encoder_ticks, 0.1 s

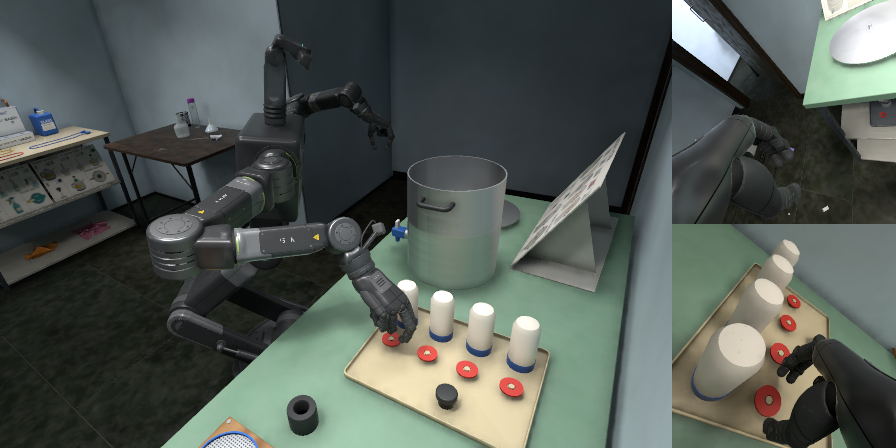R joints 96 118 -96 133 51 -65 68, 298 -522 48, 0 0 -100, 73 -68 0, 50, tips 15 14 124, 24 79 125, 7 80 126, -10 40 66, -22 39 59. L joints 116 91 -88 137 77 -77 48, 383 331 161, 0 0 -100, -100 0 0, 26, tips 15 -26 124, 24 -67 125, 6 -67 125, -10 -41 66, -21 -39 60. Torso joints 188. Base. Camera 220 -1144 641, -2 88 -48, 100 -2 -8
3140,3394,952,3563,2625,1309,2821,50,15,14,124,24,79,125,7,80,126,-10,40,66,-22,39,59,3363,3085,1048,3610,2920,1168,2593,26,15,-26,124,24,-67,125,6,-67,125,-10,-41,66,-21,-39,60,188,0,0,2048

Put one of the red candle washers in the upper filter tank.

3129,3383,914,3555,2587,1332,2855,43,15,19,124,24,76,125,7,76,126,-10,40,66,-21,39,59,3363,3085,1048,3611,2920,1168,2593,26,15,-26,124,24,-68,125,6,-67,125,-10,-41,66,-21,-39,59,188,0,0,2048
